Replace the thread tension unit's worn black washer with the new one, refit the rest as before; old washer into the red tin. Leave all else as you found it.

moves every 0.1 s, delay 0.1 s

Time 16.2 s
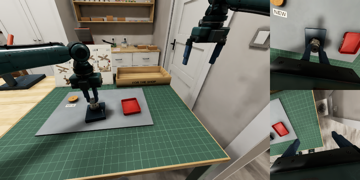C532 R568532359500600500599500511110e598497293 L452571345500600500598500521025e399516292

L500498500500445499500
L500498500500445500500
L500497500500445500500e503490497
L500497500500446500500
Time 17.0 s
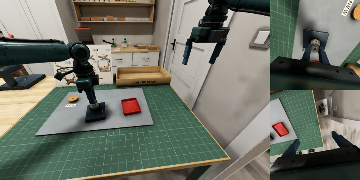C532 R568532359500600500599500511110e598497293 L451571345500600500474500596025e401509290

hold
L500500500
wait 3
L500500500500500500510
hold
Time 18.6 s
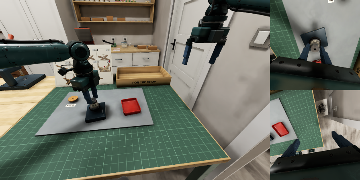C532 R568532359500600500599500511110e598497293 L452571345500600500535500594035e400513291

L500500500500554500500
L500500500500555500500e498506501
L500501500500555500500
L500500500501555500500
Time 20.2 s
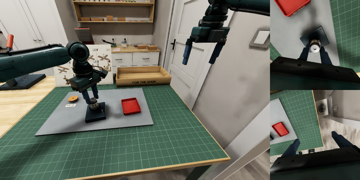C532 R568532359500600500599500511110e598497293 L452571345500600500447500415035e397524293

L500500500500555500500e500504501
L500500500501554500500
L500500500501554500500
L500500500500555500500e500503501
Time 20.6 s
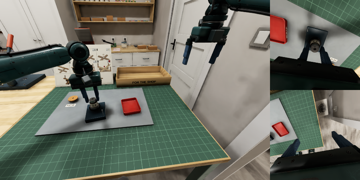C532 R568532359500600500599500511110e598497293 L452571345500600500402500482035e397526294

L500500500500541500500
L500500500500518500500
hold
L500500500500500500482
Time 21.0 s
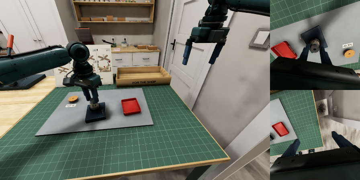C532 R568532359500600500599500511110e598497293 L451571345500600500408500539035e397528294

hold
hold
hold
L499500500500499500500
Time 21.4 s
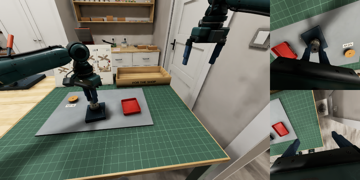C532 R568532359500600500599500511110e598497293 L452571345500600500408500540025e397528294

L499500500500485500500
L499500500500463500500
L499499501500449500500e500493498
L499499501500445500500
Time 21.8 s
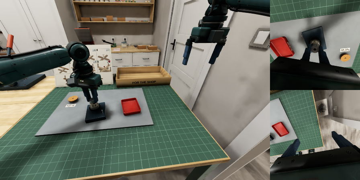C532 R568532359500600500599500511110e598497293 L452571345500600500401500514025e397528294

L499499501500444500500
L499499501500445500500
L499499500499444500500e501493499
L499499500499444500500
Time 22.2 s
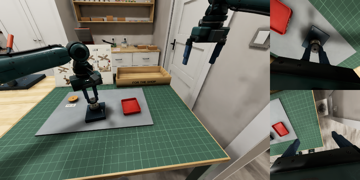C532 R568532359500600500599500511110e598497293 L452571345500600500416500445025e397525294

L499499500499444500500
L498499500499444500500e501493499
L498499500499444500500
L498499500499444501500
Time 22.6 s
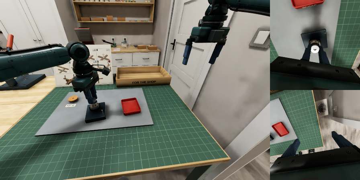C532 R568532359500600500599500511110e598497293 L452571345501600500495500400025e397523293

L499499500499444501500e502493499
L499498500499445500500
L499498500499445500500e502491498
L499498499499444500500
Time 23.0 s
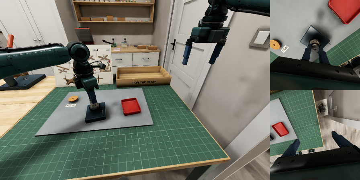C532 R568532359500600500599500511110e598497293 L452571345500600501571500430025e398520293

L499498499499444500500
L499498499499444500500e501493498
L499498499499444499500
L500498499499445499500e502491498
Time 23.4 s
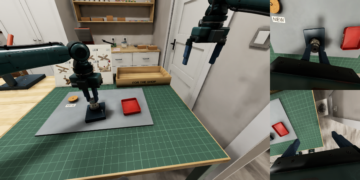C532 R568532359500600500599500511110e598497293 L452571345500600500600500506025e398517292

L500498499500444500500
L500498500500445500500
L500498500500446499500e502491497
L500497500500445500500
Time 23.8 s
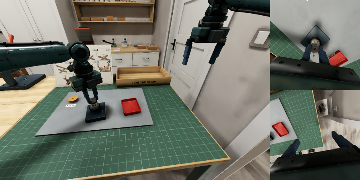C532 R568532359500600500599500511110e598497293 L451571345500600500562500578025e399515291

L500497500500445500500
L500497500500445499500e503490497
L500497500500460500500
L500497500500481500500
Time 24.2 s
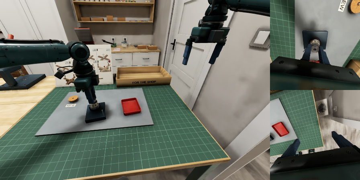C532 R568532359500600500599500511110e598497293 L451571345500600500484500599025e400510290

hold
hold
L500500500
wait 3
L500500500500500500510
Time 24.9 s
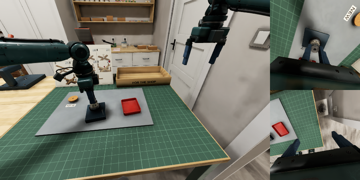C532 R568532359500600500599500511110e598497293 L451571345500600500467500595025e401510290

hold
hold
hold
L500500499500503500500
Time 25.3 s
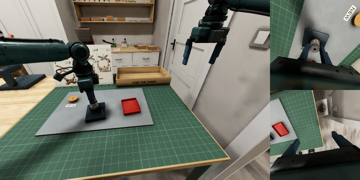C532 R568532359500600500599500511110e598497293 L451571345500600500467500594035e401510290

L500499500500521500500
L500498501500542500500
L500499501500553500500e498507502
L500500500500554500500
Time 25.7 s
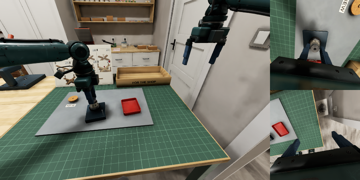C532 R568532359500600500599500511110e598497293 L451571345500600500490500599035e400512290

L500500499500555500500
L500500500500556500500e497507501
L500501500500555500500
L500500500501554500500
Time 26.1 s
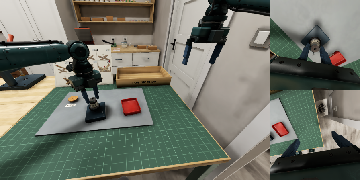C532 R568532359500600500599500511110e598497293 L452570345500600500574500567035e399515291

L500500500501554500500e498506501
L500500500500555500500
L500501500500555501500
L500501500500555500500e499505501
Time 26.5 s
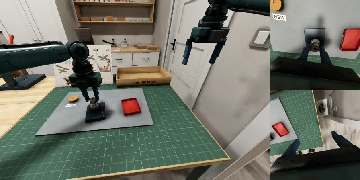C532 R568532359500600500599500511110e598497293 L452570345500600500600500491035e398518292

L500500499500556500500
L500499500500555500500
L500500500500555500500e499505501
L500501500501555500500
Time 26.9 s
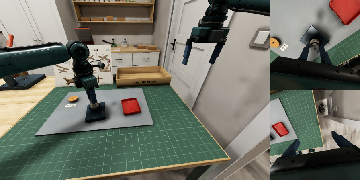C532 R568532359500600500599500511110e598497293 L452570345500600500559500419035e398521293

L500501500501555500500
L500500500500555500500e500504501
L500500500500554500500
L500500500500555500500
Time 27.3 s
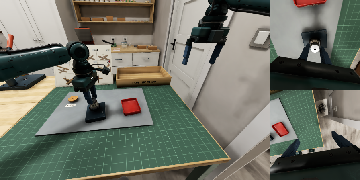C532 R568532359500600500599500511110e598497293 L452571345500600500480500402035e397523293

L499500500500555500500e500504501
L500500500501555500500
L500500500501555500500
L500501500500554500500e500503501
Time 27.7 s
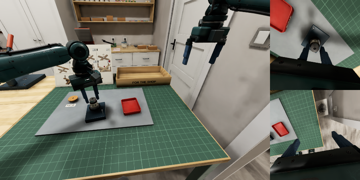C532 R568532359500600500599500511110e598497293 L451570345500600500419500441035e397525294

L500500500500555500500
L500500500500552500500
L500501500500534500500
hold
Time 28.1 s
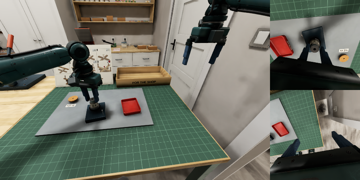C532 R568532359500600500599500511110e598497293 L451571345500600500402500520035e397528294

L500500500500502500500
L500500500500500500482
hold
hold
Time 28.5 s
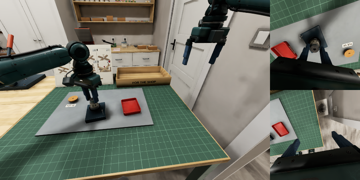C532 R568532359500600500599500511110e598497293 L451571345500600500408500539035e397528294

hold
L499500500500497500500
L499500500500479500500e500496499
L499500500500458500500
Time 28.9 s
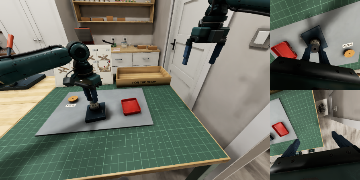C532 R568532359500600500599500511110e598497293 L452571345500600500407500538025e397528294

L499499500500447500500
L499499500500444500500e500494499
L499499500500445500500
L499499500500445500500e501493499
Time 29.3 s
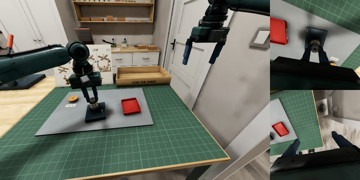C532 R567532359500600500599500511110e598497293 L452571345500600500406500467025e397526294

L499499500499445500500
L499499500499445500500
L499499500500445500500e501493499
L499499500500444500500
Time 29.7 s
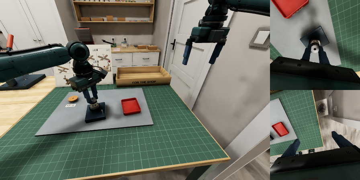C532 R568532359500600500599500511110e598497293 L452571345500600500451500413025e397524293

L499499500499444500500
L499499500499445500500e501492498
L499499500500445500500
L499498500499444500500
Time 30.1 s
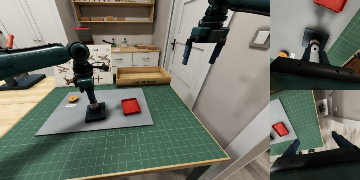C532 R568532359500600500599500511110e598497293 L452571345500600500542500409025e398521293

L499498500499445500500
L499498500500444500500e501492498
L499498500500445500500
L499498500499445500500e502491498
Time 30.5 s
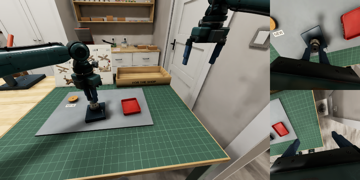C532 R568532359500600500599500511110e598497293 L452571345500600500596500472025e398519292

L499498500499444500500
L500498500500445500500
L500498500500445500500e502491497
L500498500500446500500
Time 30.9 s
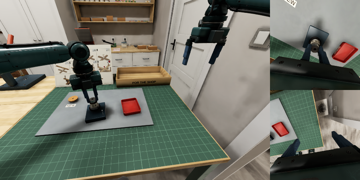C532 R568532359500600500599500511110e598497293 L452571345500600500585500553025e399516292

L500498500500445500500
L500497500500445500500e503490497
L500497500500444500500
L500497500500448500500e503490497
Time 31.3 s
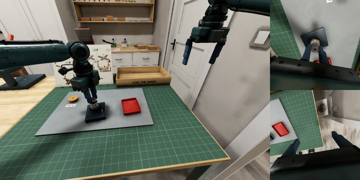C532 R568532359500600500599500511110e598497293 L452571345500600500528500596025e400512291

L500497500500467499500
L500497500500488500500
hold
hold
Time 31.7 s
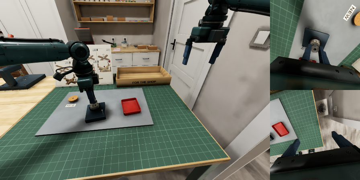C532 R568532359500600500599500511110e598497293 L451571345500600500468500595025e401510290

L500500500
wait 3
L500500500500500500510
hold
hold
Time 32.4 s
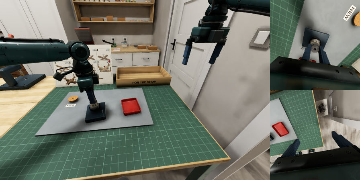C532 R568532359500600500599500511110e598497293 L451571345500600500468500595026e401510290

hold
L500500499500501500500
L500499500500516500500
L500498501500538500500
L500499501500551500500e498507502
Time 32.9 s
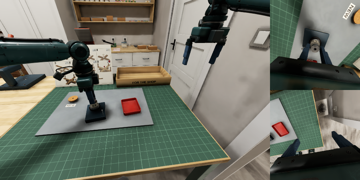C532 R568532359500600500599500511110e598497293 L451570345500600500478500598035e400510290

L500500500500555500500
L500500499500555500500
L500500499500555500500e497507501
L500501500500555500500
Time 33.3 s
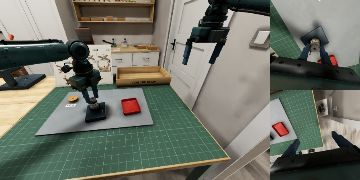C532 R568532359500600500599500511110e598497293 L452570345500600500555500584035e399514291

L500500500500556500500
L500500500500555500500e498506501
L500500500500554500500
L500501500500555500500
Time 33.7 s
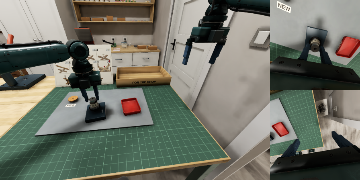C532 R568532359500600500599500511110e598497293 L451570345500600500597500525035e398517292

L500501500500556500500e499505501
L500500500501555500500
L500499500501554500500
L500500500500554500500e499505501
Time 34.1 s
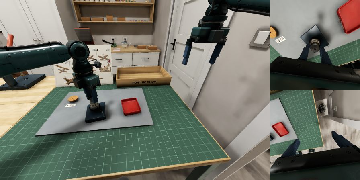C532 R568532359500600500599500511110e598497293 L452570345500600500583500445035e398520292

L500501500500555500500
L500500500500555500500
L500500500500555500500e500504501
L500501500500555500500
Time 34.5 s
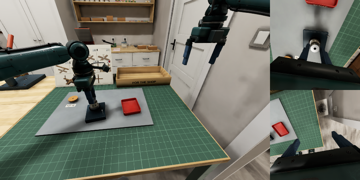C532 R568532359500600500599500511110e598497293 L451570345500600500505500400035e397523293

L500500500501555500500
L500500500501555500500e500503501
L500500500500554500500
L500500500500555500500
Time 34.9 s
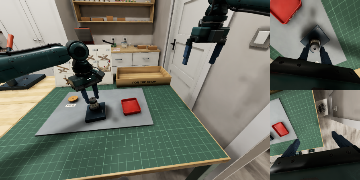C532 R568532359500600500599500511110e598497293 L451570345500600500429500430035e397525294

L500501500500555500500e500504501
L500501500501555500500
L500500500501554500500
L500500500500538500500
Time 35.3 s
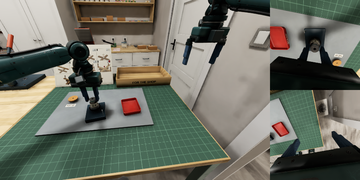C532 R568532359500600500599500511110e598497293 L452570345500600500400500506035e397527294

L500500500500516500500
hold
L500500500500500500482
hold
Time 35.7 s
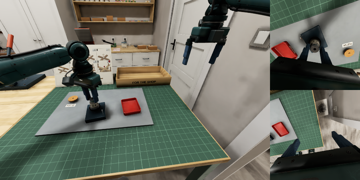C532 R568532359500600500599500511110e598497293 L451570345500600500408500540035e397528294

hold
hold
L499500500500499500500
L499500500500483500500e500495499
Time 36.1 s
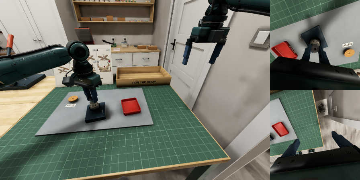C532 R568532359500600500599500511110e598497293 L452570345500600500408500540025e397528294

L500500500500461500500
L499500500500448500500
L499500500499446500500e500496499
L499499500499445500500
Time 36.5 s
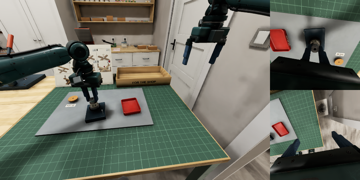C532 R568532359500600500599500511110e598497293 L452570345500600500400500491025e397527294

L499499500500445500500e501493499
L499499500500444500500
L499499500500445500500
L499499500499445500500e501494499
